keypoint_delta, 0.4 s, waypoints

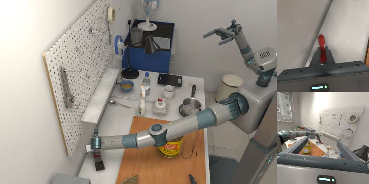R 549 759 1563, -80 7 -59, -59 3 81, 128. L -231 1280 985, -16 86 49, 95 0 30, 21. Camera 2052, 2 62 78, 100 -3 0

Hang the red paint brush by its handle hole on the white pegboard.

R500500500499500500499500500 L630422498421442543462435553
